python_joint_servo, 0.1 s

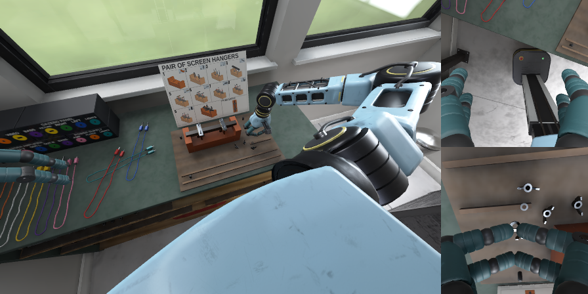R joints 21 91 -50 112 79 -62 -43, 353 -430 61, 1 0 -100, 39 92 0, 2, tips 19 -8 109, 19 10 109, -19 6 107, -19 -6 107. L joints 134 58 -105 121 -59 98 -28, 360 198 380, 0 0 -100, 0 -100 0, 112, tips 19 66 131, 19 -66 131, -19 -66 131, -19 66 131. Torso joints 745. Base. Head -36 58. Camera 107 -41 630, 42 -31 -85, -59 -81 0
right.servo_j([0.374, 1.596, -0.879, 1.955, 1.383, -1.088, -0.751])
right.gripper.move(0.002)
right.move_thumb(0.019, -0.008, 0.109)
right.move_index(0.019, 0.010, 0.109)
right.move_middle(-0.019, 0.006, 0.107)
right.move_ring(-0.019, -0.006, 0.107)
left.servo_j([2.337, 1.005, -1.834, 2.109, -1.027, 1.705, -0.483])
left.gripper.move(0.112)
left.move_thumb(0.019, 0.066, 0.131)
left.move_index(0.019, -0.066, 0.131)
left.move_middle(-0.019, -0.066, 0.131)
left.move_ring(-0.019, 0.066, 0.131)
torso.move(0.745)
base.move(0.000, 0.000, 0.000)
head.move(-0.632, 1.019)

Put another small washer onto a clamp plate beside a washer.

right.servo_j([0.480, 1.575, -0.761, 2.028, 1.440, -1.311, -0.503])
right.gripper.move(0.000)
right.move_thumb(0.019, -0.004, 0.106)
right.move_index(0.019, 0.003, 0.104)
right.move_middle(-0.019, 0.003, 0.105)
right.move_ring(-0.019, -0.002, 0.104)
